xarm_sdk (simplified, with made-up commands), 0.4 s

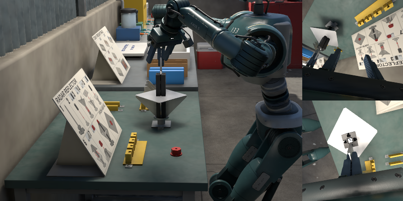R 407 -54 258, 1 11 -99, 100 1 1, 1. L 400 255 345, 35 -41 -84, 76 65 0, 60. Base. Camera 296 1805 664, 8 -95 -29, -100 -8 -2
right.set_servo_cartesian([407.0, -54.5, 258.0, 179.5, -6.2, 90.8])
right.set_gripper_position(8)
left.set_servo_cartesian([400.1, 255.3, 344.6, 179.7, 32.6, 130.0])
left.set_gripper_position(463)
base.move(0.0, 0.0, 0.0)

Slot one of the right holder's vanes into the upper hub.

right.set_servo_cartesian([406.2, -54.3, 206.6, 179.6, -6.3, 90.8])
right.set_gripper_position(0)
left.set_servo_cartesian([400.0, 255.3, 344.3, 179.7, 32.5, 130.0])
base.move(0.0, -0.1, 0.0)
